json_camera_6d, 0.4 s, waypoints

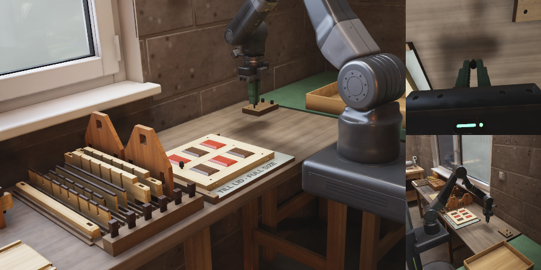R 173 -120 1619, 5 94 35, 70 -28 65, 11. Base. Camera 1359, -6 -94 -35
{"arm": {"position": [0.173, -0.120, 1.619], "rotation": [-0.709, -0.211, 0.672, 0.703, -0.284, 0.652], "gripper": 0.011}, "base": [0.000, 0.000, 0.000]}

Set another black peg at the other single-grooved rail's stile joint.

{"arm": {"position": [0.125, -0.069, 1.490], "rotation": [-0.710, -0.209, 0.673, 0.702, -0.280, 0.654], "gripper": 0.000}, "base": [0.000, 0.000, 0.000]}
